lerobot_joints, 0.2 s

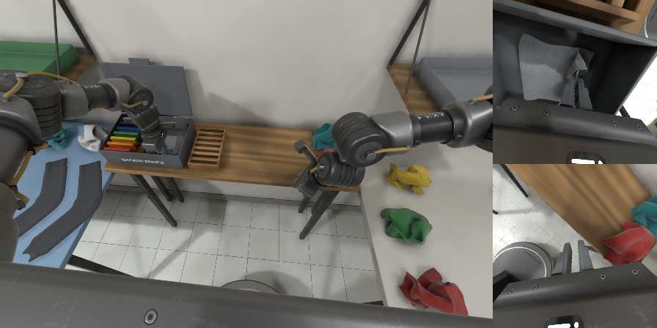R joints 87 26 -108 124 -64 -40 125, 478 -121 125, 42 20 -89, 79 -56 25, 13. L joints 82 33 -116 63 -58 6 34, 607 374 29, 5 0 -100, -100 0 -5, 5. Torso joints 795. Base. Head 6 54. Camera 122 7 681, 58 6 -81, 10 -99 0
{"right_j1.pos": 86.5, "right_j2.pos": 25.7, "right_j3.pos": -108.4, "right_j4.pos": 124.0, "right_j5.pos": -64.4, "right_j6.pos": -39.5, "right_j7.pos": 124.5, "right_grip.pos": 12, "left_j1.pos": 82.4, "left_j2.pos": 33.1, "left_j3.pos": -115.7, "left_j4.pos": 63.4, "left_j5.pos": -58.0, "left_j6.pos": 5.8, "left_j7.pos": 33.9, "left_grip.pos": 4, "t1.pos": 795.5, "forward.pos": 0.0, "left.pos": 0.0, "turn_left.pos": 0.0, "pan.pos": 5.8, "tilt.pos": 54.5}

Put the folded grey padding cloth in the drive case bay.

{"right_j1.pos": 86.6, "right_j2.pos": 25.6, "right_j3.pos": -108.4, "right_j4.pos": 123.9, "right_j5.pos": -64.4, "right_j6.pos": -39.3, "right_j7.pos": 124.5, "right_grip.pos": 12, "left_j1.pos": 82.0, "left_j2.pos": 32.6, "left_j3.pos": -115.9, "left_j4.pos": 62.6, "left_j5.pos": -58.2, "left_j6.pos": 6.4, "left_j7.pos": 33.7, "left_grip.pos": 1, "t1.pos": 795.1, "forward.pos": -0.2, "left.pos": 0.0, "turn_left.pos": 0.0, "pan.pos": 5.8, "tilt.pos": 54.5}
